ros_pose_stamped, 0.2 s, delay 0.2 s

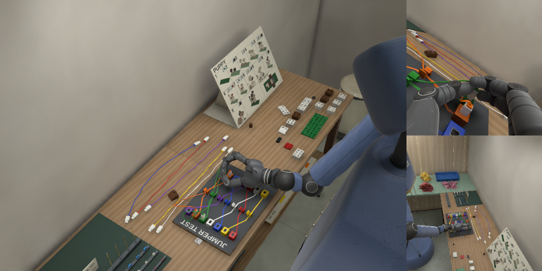R 727 -309 64, 94 27 -19, 33 -82 46, 0, tips 0 -11 159, 15 0 155, -15 15 161. Base. Camera -81 654 1445, 49 -52 -69, -73 -68 -1
pose: {position: {x: 0.7273, y: -0.3091, z: 0.0644}, orientation: {x: 0.713, y: 0.291, z: 0.634, w: 0.067}}
gripper: {position: 0.0000}
thumb: {thumb_x: 0.0000, thumb_y: -0.0112, thumb_z: 0.1587}
index: {index_x: 0.0152, index_y: 0.0002, index_z: 0.1552}
middle: {middle_x: -0.0152, middle_y: 0.0149, middle_z: 0.1611}
base: {forward: 0.0000, left: 0.0000, turn_left: 0.000}

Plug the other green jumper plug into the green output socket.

pose: {position: {x: 0.7278, y: -0.3095, z: 0.0604}, orientation: {x: 0.713, y: 0.291, z: 0.634, w: 0.067}}
thumb: {thumb_x: 0.0000, thumb_y: 0.0071, thumb_z: 0.1453}
index: {index_x: 0.0152, index_y: -0.0044, index_z: 0.1521}
middle: {middle_x: -0.0152, middle_y: -0.0057, middle_z: 0.1507}
